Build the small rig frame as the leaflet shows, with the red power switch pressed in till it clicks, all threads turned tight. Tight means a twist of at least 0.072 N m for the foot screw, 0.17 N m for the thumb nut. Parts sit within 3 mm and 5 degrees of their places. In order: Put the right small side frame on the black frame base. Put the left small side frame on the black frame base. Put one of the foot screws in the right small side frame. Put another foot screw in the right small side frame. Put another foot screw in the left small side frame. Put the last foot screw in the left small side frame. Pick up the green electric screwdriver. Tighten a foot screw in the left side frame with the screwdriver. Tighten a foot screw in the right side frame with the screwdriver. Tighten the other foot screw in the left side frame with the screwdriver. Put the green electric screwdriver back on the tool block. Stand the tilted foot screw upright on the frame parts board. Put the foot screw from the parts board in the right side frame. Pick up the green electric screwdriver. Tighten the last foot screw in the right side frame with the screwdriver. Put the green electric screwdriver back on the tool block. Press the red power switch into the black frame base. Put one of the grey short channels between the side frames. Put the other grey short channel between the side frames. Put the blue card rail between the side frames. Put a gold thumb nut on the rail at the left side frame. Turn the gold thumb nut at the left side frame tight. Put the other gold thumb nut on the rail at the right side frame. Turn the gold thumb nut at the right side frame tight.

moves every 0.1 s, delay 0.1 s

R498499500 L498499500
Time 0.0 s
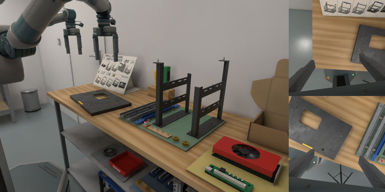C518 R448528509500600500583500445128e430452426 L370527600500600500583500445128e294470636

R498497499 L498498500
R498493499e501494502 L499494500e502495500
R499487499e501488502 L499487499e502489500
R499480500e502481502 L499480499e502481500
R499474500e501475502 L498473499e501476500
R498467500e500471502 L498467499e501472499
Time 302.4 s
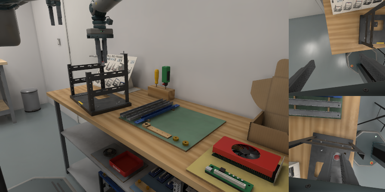C518 R442532504501600499423500437020e488442437 L342477608500600500570500429128e263439608

R467562503501502501500e494545535 Le503500501
R471566500e492548531
R472567499501502500500e491550528
R473568498e489553525
R475567498501501500500e488554520
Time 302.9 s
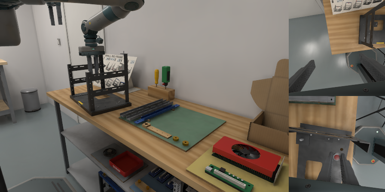C518 R427558507500600499421499439020e485463454 L342476607500600500570500429128e263439608

R478565498501501500500e487553516
R483560498e487548511
R489553498e489540507
R495537498
hold
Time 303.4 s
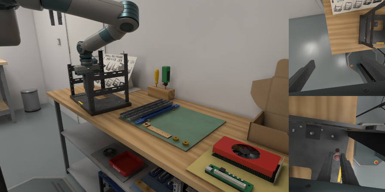C518 R420582506500600499420500440020e480480459 L342476608500600500570500429128e263439608

hold
hold
R499500498
hold
R500501498
R500508499
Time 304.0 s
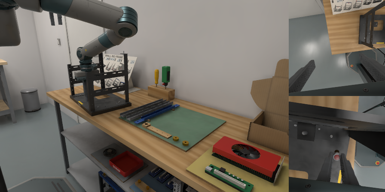C518 R420586506500600500420500440020e480482459 L342477608500600500570500429128e263439608

R500516499
R500519499
R500517499
R500513499
R500510498
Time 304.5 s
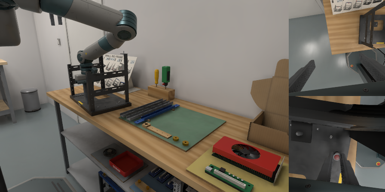C518 R420591506500600500420500440020e479486459 L342477608500600500570500429128e263439608

R500507498
hold
hold
hold
hold
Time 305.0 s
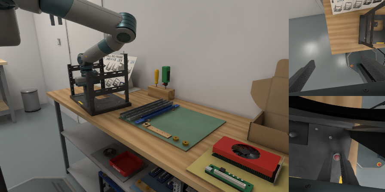C518 R420594506500600500420500440020e478487459 L342477608500600500570500429128e263439608

hold
hold
R501500498
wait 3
R501504497
R501508497
R501512497
R501516497
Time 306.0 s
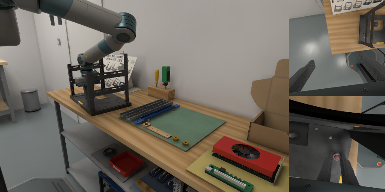C518 R420594506500600500420500439020e478488458 L342476607500600500570500429128e263439609

R501517497
hold
hold
hold
R501504497e499500503
R501498497
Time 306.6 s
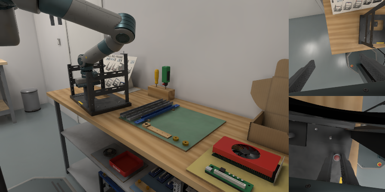C518 R420595506500600500420500439020e478489458 L342477607500600500570500429128e263439609

R501496497
hold
hold
hold
hold
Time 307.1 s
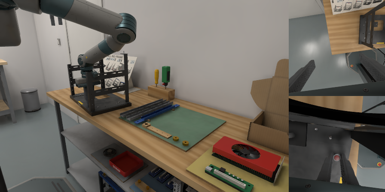C518 R420595506500600500420500439020e478488458 L342477608500600500570500429128e263439608

hold
R500496497500500500516
hold
hold
hold
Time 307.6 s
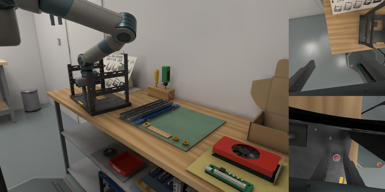C518 R420594506500600500420500440036e479487458 L342476607500600500570500429128e263439608

hold
hold
hold
R500491499500500500506
R500480499
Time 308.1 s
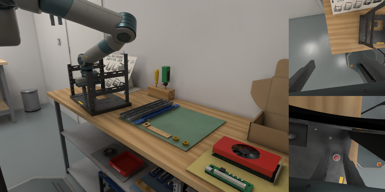C518 R420594506500600500420500440036e479487458 L342477608500600500570500429128e263439608

R503463502500497500500
R507449504500492500500e510460502
R510437507500485500500e510447505
R513432509500479500500
R515429510500475500500
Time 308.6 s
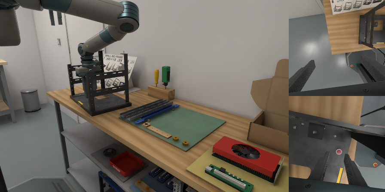C518 R423575508500600500429500430042e482472459 L342477608500600500570500429128e263439608

R517428510499473500500
R520428508499472500500e506437492 Le502501501
R524430506499472500500e505438486
R531434500500472500500
R538440494500472500500
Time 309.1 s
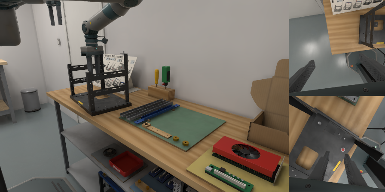C518 R431548512500600500459500409042e485448454 L342477608500600500570500429128e263439609

R548452484500472500500
R555466476500472500500
R561483469499472500500
R562498465499472500500e507500438
R562512464499472500500e505507442
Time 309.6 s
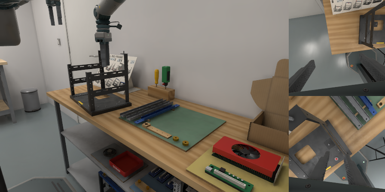C518 R452535504500600500495500400042e489440432 L342476607500600500570500429128e263439609

R559522463500472500500e502513449
R556531464500472499500e501518456
R553539465500472499500e500521463
R550545467500472499500 Le501497500
R547549468500472499500
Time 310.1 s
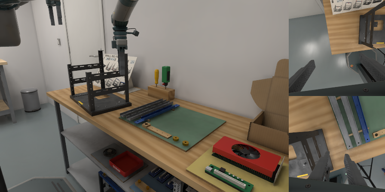C518 R474547490499600500533500405042e489446413 L342476607500600500570500429128e263439609

R544551469500471499500
R543553471500472499500
R541554472500474499500
R538554474500477499500
R528553480500484499500e499531498
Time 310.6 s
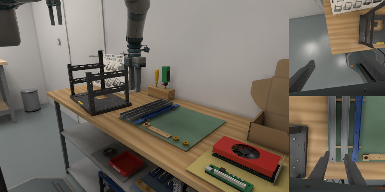C518 R491568480499600500564500423042e489456407 L343476607500600500570500429128e263439608

R519549485e498534500
R510535492e499525504
R504519496e499515502
Re500506503
hold
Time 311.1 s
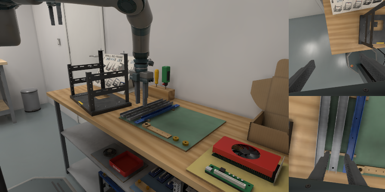C518 R496581476500600500570500428042e488464407 L343476607500600500570500429128e263438608

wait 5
R499499500
hold
hold
R507503508
R515508516
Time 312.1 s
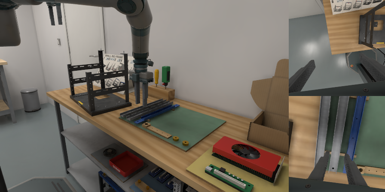C518 R496582477500600500570500428042e488465408 L343476607500600500570500429128e263439608

R524514526
R530519533
R534520536
R533521535
R524524525
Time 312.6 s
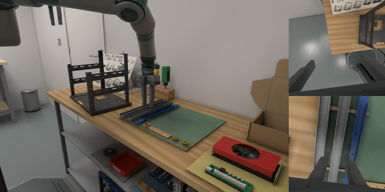C518 R508589489500600499570500428042e489471422 L343477608500600500570500429128e263439608

R513527514
R505521505
hold
hold
hold
